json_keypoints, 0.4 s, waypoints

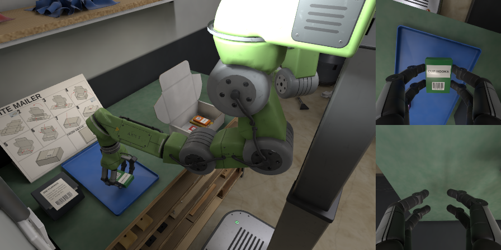R 510 -469 125, 41 1 -91, -1 100 0, 35, tips 18 -26 147, 18 25 146, -18 25 146, -18 -25 146. L 453 310 64, 0 0 -100, -23 97 0, 44, tips 18 30 146, 18 -30 146, -18 -30 146, -18 30 146. Base. Camera -83 571 727, 49 -61 -62, -79 -61 -4
{"right": {"points": [460.6, -469.8, 234.7, 510.1, -496.6, 125.2, 509.5, -441.5, 125.3], "thumb": [18.4, -25.9, 146.6], "index": [18.4, 25.2, 146.4], "middle": [-18.4, 25.1, 146.4], "ring": [-18.4, -25.0, 146.1]}, "left": {"points": [452.8, 309.1, 184.5, 445.6, 340.9, 64.6, 460.2, 278.1, 64.4], "thumb": [18.3, 30.3, 146.4], "index": [18.4, -30.2, 146.3], "middle": [-18.4, -30.3, 146.1], "ring": [-18.4, 30.3, 146.2]}, "base": [0.0, 0.0, 0.000]}

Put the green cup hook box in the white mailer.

{"right": {"points": [460.3, -469.5, 234.9, 509.8, -496.3, 125.5, 509.2, -441.2, 125.5], "index": [18.4, 25.3, 146.3], "middle": [-18.4, 25.2, 146.3], "ring": [-18.4, -25.1, 146.1]}, "left": {"points": [431.4, 257.1, 226.5, 439.6, 285.0, 107.5, 449.0, 236.5, 107.1], "thumb": [18.3, 16.3, 142.8], "index": [18.4, -9.7, 140.8], "middle": [-18.4, -10.8, 140.6], "ring": [-18.4, 10.3, 140.6]}, "base": [0.1, 0.0, 0.000]}
